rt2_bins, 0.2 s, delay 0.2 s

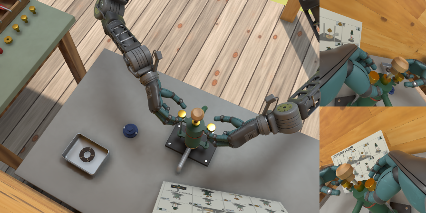R 557 27 230, 1 89 -46, 100 -1 1, 36, tips 15 21 124, 23 72 125, 6 72 125, -10 40 66. L 569 144 232, -18 -87 -47, -98 21 0, 42, tips 15 -17 125, 24 -76 126, 6 -73 125, -10 -40 66. Base. Camera 984 139 1174, -41 -17 -90, -34 94 -3

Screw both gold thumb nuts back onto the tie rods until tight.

0 128 128 128 128 128 133 160 128 128 128 128 128 128 128 128 128 128 128 128 129 128 129 128 127 132 160 128 128 128 128 128 128 129 128 128 128 128 128 128 128 128
